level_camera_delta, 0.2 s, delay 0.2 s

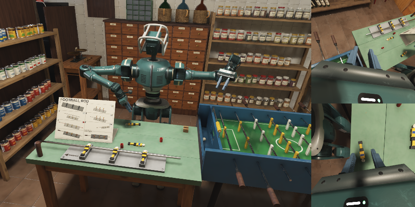R -167 761 1458, 49 87 10, 11 5 -99, 46. L 428 471 1237, -45 73 -51, -75 0 66, 32. Base. Camera 927, 2 44 90, 100 -4 0

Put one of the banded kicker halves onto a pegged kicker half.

R478600529495504494500 L500500500 B500500500
